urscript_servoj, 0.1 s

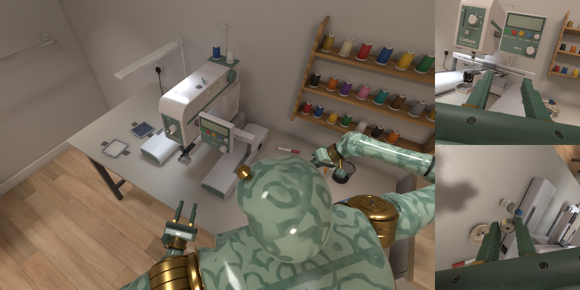R joints 67 97 -71 132 122 -61 52, 350 -313 278, 26 49 -83, 6 85 52, 22. L joints 3 62 -60 124 -94 -59 -25, 357 179 233, 83 -48 27, -51 -86 2, 43. Torso joints 381. Base. Camera -61 180 1014, 65 -19 -74, -29 -96 -1
servoj([1.1723, 1.6950, -1.2325, 2.2954, 2.1241, -1.0684, 0.9061]) # right
rq_move(203) # right
servoj([0.0474, 1.0754, -1.0399, 2.1634, -1.6360, -1.0298, -0.4370]) # left
rq_move(155) # left
set_torso([0.381])
set_base([0.000, 0.000, 0.0000])

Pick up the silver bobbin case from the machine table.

servoj([1.1568, 1.5352, -1.2026, 2.3359, 2.0349, -1.0459, 1.0197]) # right
rq_move(211) # right
servoj([0.0507, 1.0739, -1.0424, 2.1576, -1.6454, -1.0315, -0.4259]) # left
set_base([0.000, 0.000, 0.0005])
